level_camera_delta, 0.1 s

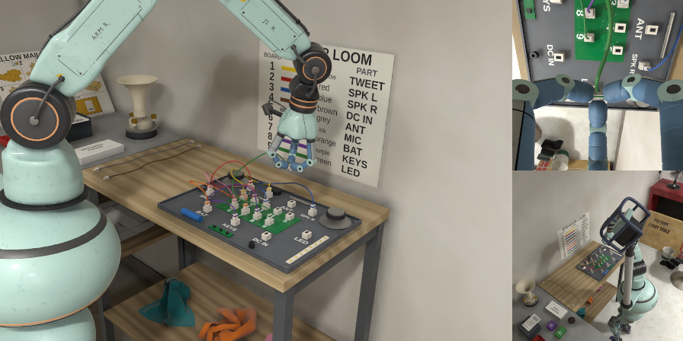R 85 438 1050, -13 99 11, 92 8 37, 8, tips 0 -12 132, 11 7 132, -9 5 130. Base. Camera 603, 1 39 92, 100 -2 0

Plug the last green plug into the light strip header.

R525533470500507500492t500510493i489491491m505496497 B500500500
